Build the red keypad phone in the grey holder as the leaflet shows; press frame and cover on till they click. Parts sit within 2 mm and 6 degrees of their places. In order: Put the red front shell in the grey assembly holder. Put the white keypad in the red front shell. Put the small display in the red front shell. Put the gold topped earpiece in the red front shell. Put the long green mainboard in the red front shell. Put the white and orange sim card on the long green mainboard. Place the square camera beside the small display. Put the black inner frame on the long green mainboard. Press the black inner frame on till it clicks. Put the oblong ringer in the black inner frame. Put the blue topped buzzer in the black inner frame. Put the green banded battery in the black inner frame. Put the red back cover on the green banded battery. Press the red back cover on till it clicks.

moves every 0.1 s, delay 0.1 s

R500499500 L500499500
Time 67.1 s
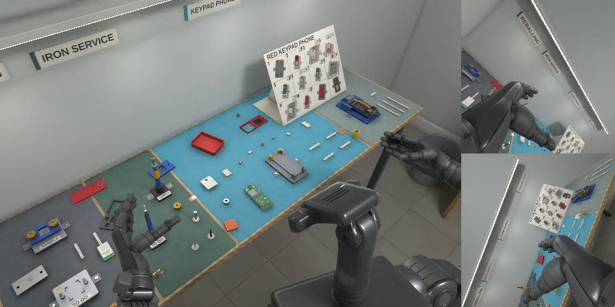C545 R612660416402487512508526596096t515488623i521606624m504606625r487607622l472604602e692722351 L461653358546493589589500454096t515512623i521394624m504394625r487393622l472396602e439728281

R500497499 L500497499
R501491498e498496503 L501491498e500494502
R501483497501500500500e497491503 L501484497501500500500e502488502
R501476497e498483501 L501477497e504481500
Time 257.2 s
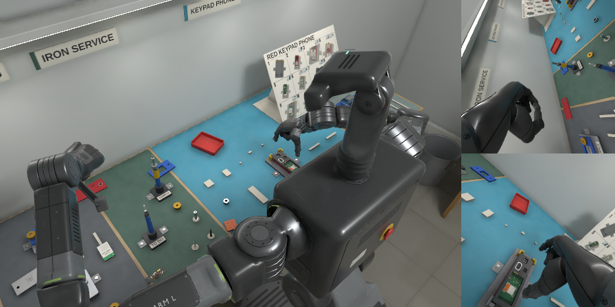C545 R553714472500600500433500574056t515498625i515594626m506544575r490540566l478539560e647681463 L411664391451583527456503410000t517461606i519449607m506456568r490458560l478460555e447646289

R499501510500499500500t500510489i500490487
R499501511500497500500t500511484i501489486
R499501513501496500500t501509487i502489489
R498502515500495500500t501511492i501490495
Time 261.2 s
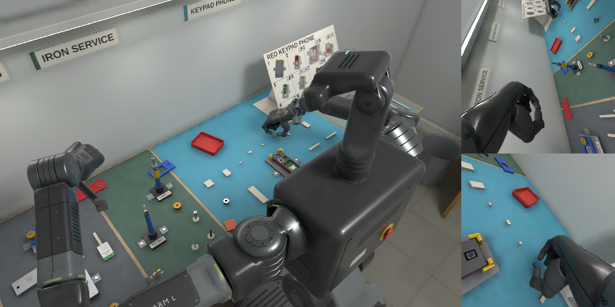C545 R546732504500600500407500536006t517531606i518562608m506544575r490540566l478539560e641684466 L411664391451583527456503410000t517461606i520449607m506456568r490458560l478460555e447646289

R500507500
hold
hold
Rt500502500i500497500
Rt500505500i500495500
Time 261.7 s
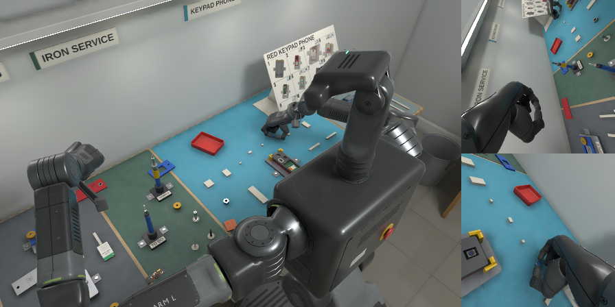C545 R546735504500600500407500536006t517532606i518562608m506544575r490540566l478539560e641685465 L411664391451583527456503410000t517461606i520449607m506456568r490458560l478460555e447646289

hold
Ri501495500
Ri501495500
Rt500501500i500497500
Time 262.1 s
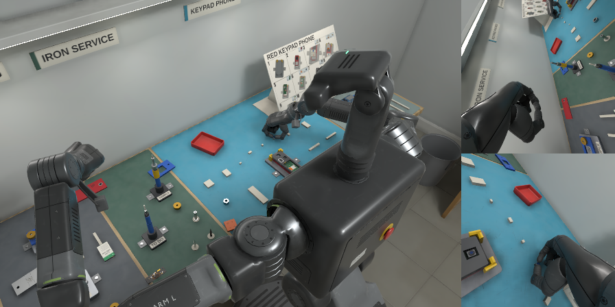C545 R546735504500600500407500536000t517536606i519557608m506544575r490540566l478539560e641685465 L411664391451583527456503410000t517461606i520449607m506456568r490458560l478460555e447646289

Rt500499499i500499499m500500499l501500499
Rt501502498i501497498m500500497r500500497l501500497
hold
R501497500t500504498i500496498m500500497r500500497l501500497
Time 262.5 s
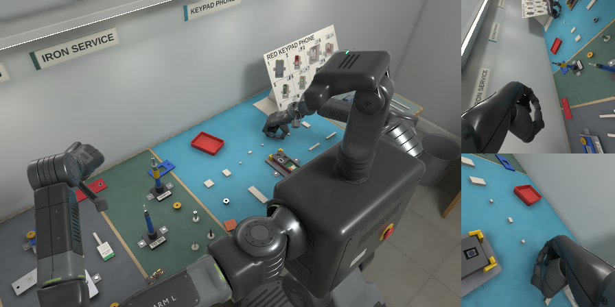C545 R546735504500600500407500536000t518535606i519555608m506544573r490540564l479539558e641685465 L411664391451583527456503410000t517461606i520449607m506456568r490458560l478460555e447646289

R501492500t500503499i500498499m500500497r500500497l500500498
R500485500m500500497l500501498
R500481500m500500497r500501498
R500481500
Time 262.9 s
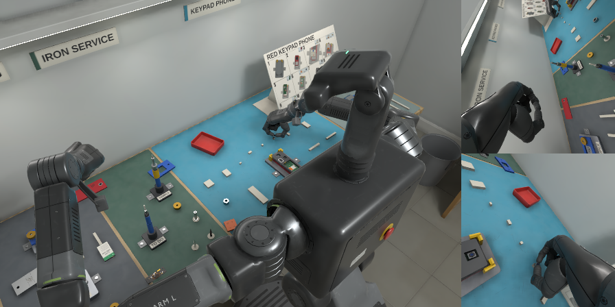C545 R546731504500600500407500536000t517535606i519555608m506544569r490540561l479540555e641684466 L411664391451583527456503410000t517461606i520449607m506456568r490458560l478460555e447646289

R500483500r500501500
R500489500
hold
hold
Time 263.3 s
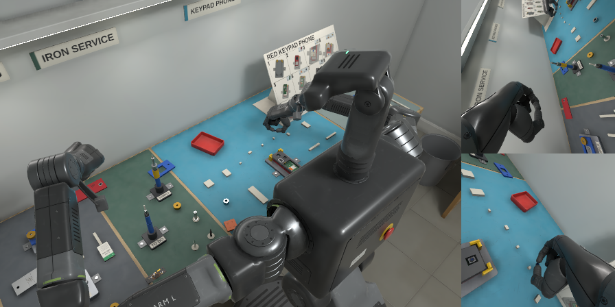C545 R546726504500600500407500536000t517535606i519555608m506544567r490541560l479540555e641682467 L411664391451583527456503410000t517461606i520449607m506456568r490458560l478460555e447646289

hold
R503492492
R505485481
R508483464
R511488450500499499500
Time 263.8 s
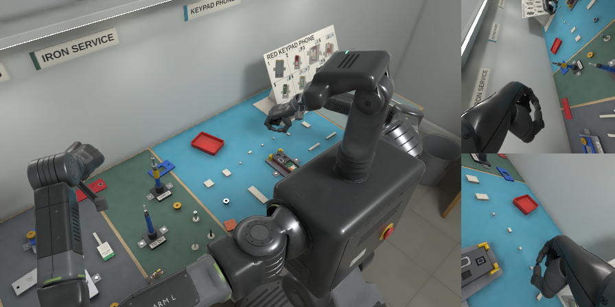C545 R547722499499600500407499536000t517535606i519555608m506544567r490541560l479540555e643680466 L411664391451583527456503410000t517461606i520449607m506456568r490458560l478460555e447646289

R513495442
R513502443499499500500
R510512455499499500500i500497499
R507518469t501504499r500500499l500500499
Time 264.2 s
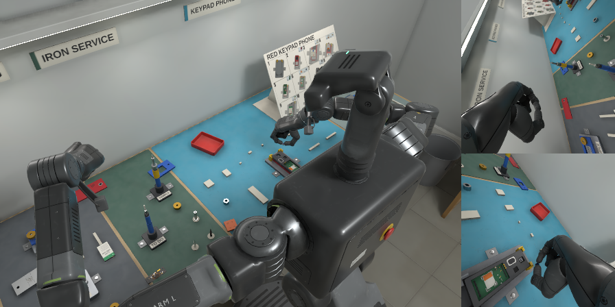C545 R552721478500600500407500535000t517535606i519555608m506544567r490541560l479540555e652675463 L411664391451583527456503410000t517461606i520449607m506456568r490458560l478460555e447646289

R504518484t501504498i500496498m500500499r500501498
R502514493t501503499i501497499
R500508499r499500500
Rm500500501r500500501l501500501
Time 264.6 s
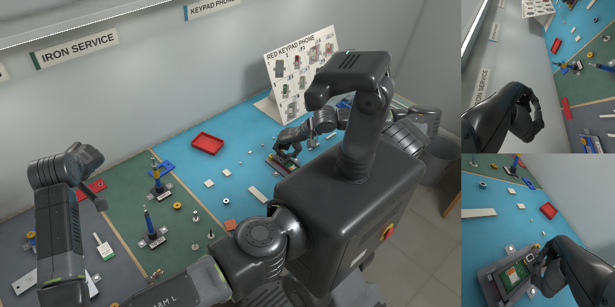C545 R553728471500600500406500535000t518535606i519555608m506544567r490542559l478540554e654676460 L411664391451583527456503410000t517461606i520449607m506456568r490458560l478460555e447646289

R500500501
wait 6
R500500501
R500501501500499501500
R499502501
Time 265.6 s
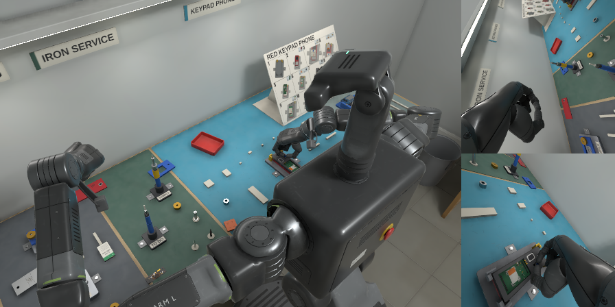C545 R553728471500600500406500535000t518535607i519555609m506544568r490542560l479540555e654676460 L411664391451583527456503410000t517461606i520449607m506456568r490458560l478460555e447646289

R500503500
R500502500
hold
R500500501
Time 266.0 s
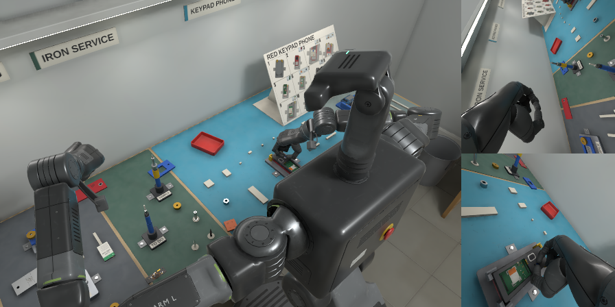C545 R553729471499600500406500534000t518535607i519555609m506544568r490542560l479540555e654676460 L411664391451583527456503410000t517461606i520449607m506456568r490458560l478460555e447646289

hold
R500500500
Lt500498499i499503499
hold
Li500502499
hold
Rt500501499i500499499
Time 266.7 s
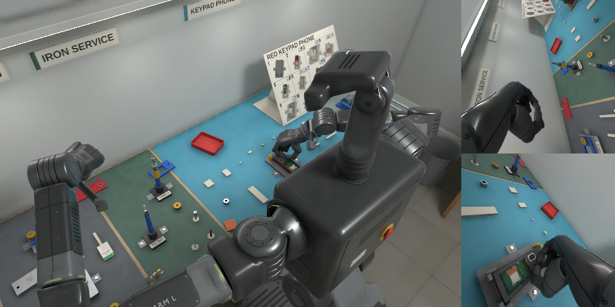C545 R553729471499600500406499534000t518535607i519555609m506544568r490542560l479540555e654677460 L411664391451583527456503410000t517461606i519449607m506456568r490458560l478460555e447646289

Rt501500500i500499500
Rt500499500i500501500
Rt500498500i500502500
Rt500497500i500504500
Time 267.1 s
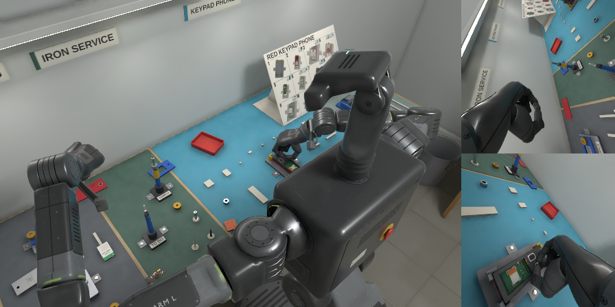C545 R553729471499600500406499534000t518535607i519555609m506544568r490542560l479540555e654677460 L411664391451583527456503410000t517461606i519449607m506456568r490458560l478460555e447646289

Ri499505500m500500503r500499503l500500502 Lt501499499
Rt499500500i499504499m500500505r500498503 Li501501499
Ri499502499m500500505r500498503
R501494502r500500502l500500502
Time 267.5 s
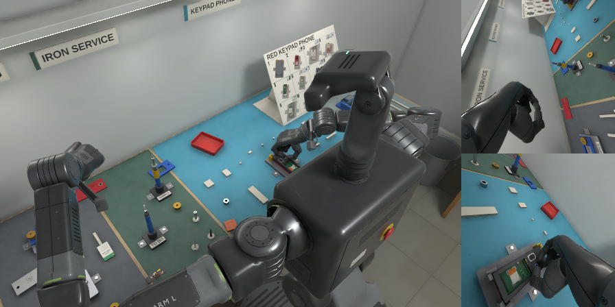C545 R553729471499600500406499534005t518533607i518561608m506544571r490540563l479540556e654677460 L411664391451583527456503410000t518461606i520449607m506456568r490458560l478460555e447646289

R501485503m500500502r500500502
R502476506r500500502l500500502
R503473510
R504478510l500499501
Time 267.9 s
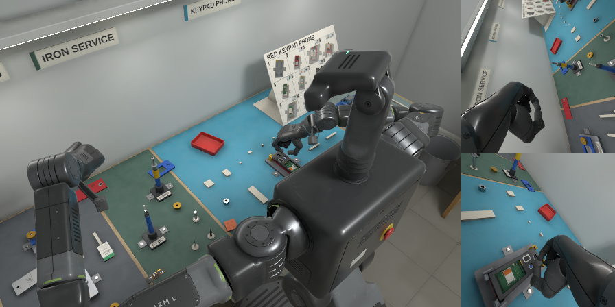C545 R553723473499600500406499534004t517533606i518561608m506543574r490540565l479540558e655674461 L411664391451583527456503410000t518461606i520449607m506456568r490458560l478460555e447646289

R502488506
hold
hold
hold
Lt500498499
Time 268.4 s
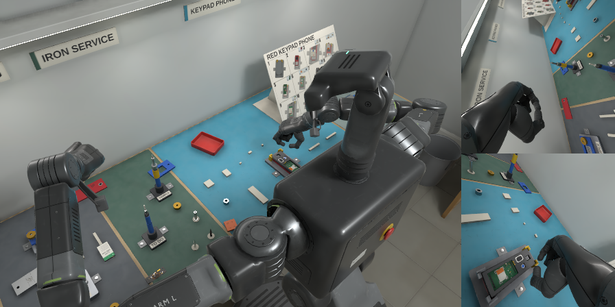C545 R554719475499600500406499534004t517533606i518561608m506543574r490540566l478539559e656671462 L411664391451583527456503410000t517461606i520449607m506456568r490458560l478460555e447646289

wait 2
R501486503 L500512499499501499500t501500500i499500500m500500501r500500501l501500501
R502471506 L499527497497502498500t500508501i499491501m500500503r500500502l501501502
R503451510503500501500 L498545494493506494500t499515501i498480501m500500505r500499503l500501504
R503441511505500501500 L496554492489510490500t499518500i497479500m500500505r500499503l500501504
R504433512507500502500 L495562492485514486500t499512500r500500502e488505518
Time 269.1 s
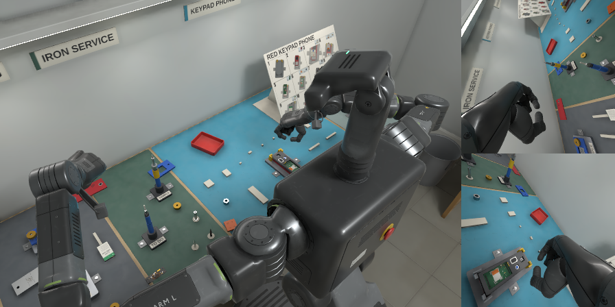C545 R555709477499600501406499534004t517533606i518561608m506543574r490540566l478539559e656666463 L411673390454585525453501412005t517468606i519439608m506456571r490458562l479460557e447647289

R504431513508500502500 L494566492484516483500e484508529
R509429513509500503500 L495567492484517482500r500501501e482511536
R514433512509500503500 L496566491485517482500e482515541
R524445509509500503500 L497556493488514485500r500501501
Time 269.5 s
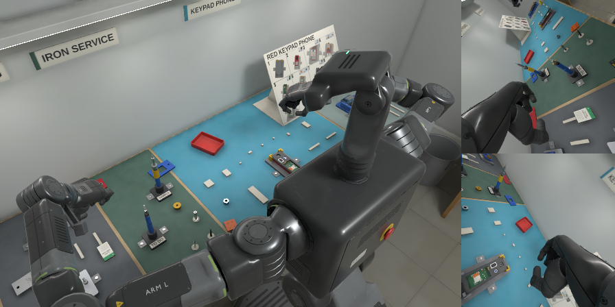C545 R556683482496599512406492534004t517533606i518561608m506543574r490540566l478539559e656659464 L410699386478597513435496424024t516480606i516426607m506456574r490458564l479461559e442650298

R531458506508500503500 L497547494491511488500
R537467503508500502500e545428445 L498539494494508491500r500501501
R544476500508499502500e542437429 L499532494496506494500
R553484499509500503500e538458417 L499527495
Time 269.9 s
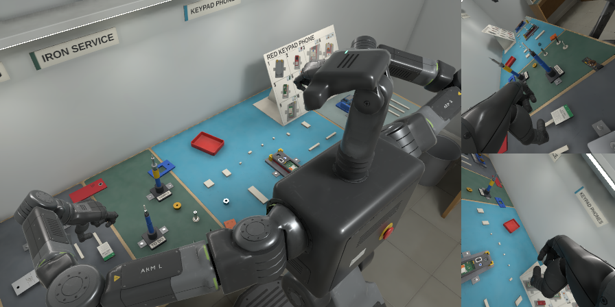C545 R567664485493597523407485532004t517533606i518561608m506543574r490540566l478539559e668638452 L409719383497600502423499436024t516480606i516426607m506456574r490459565l479461559e438657312

R562492502509501504500 L500518497499501499500
R568496506510501504500 L500509498
R545500520510500504500
R507502538510500503500
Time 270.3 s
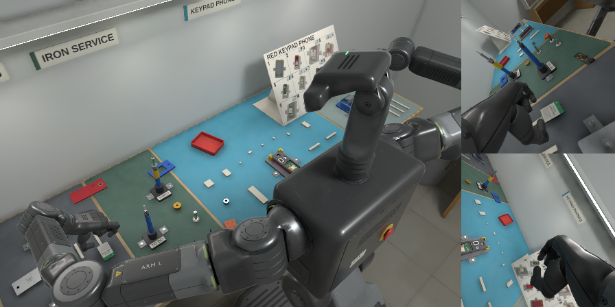C545 R590660486488593536408477530004t517533606i518561608m506543574r490540566l478539559e681628419 L409727381500600501421500438024t516480606i516426607m506456574r490460566l479461559e437660316

R470503550509500502500
R450503551509500502500
R444503545508499502500
R445503541508500503500
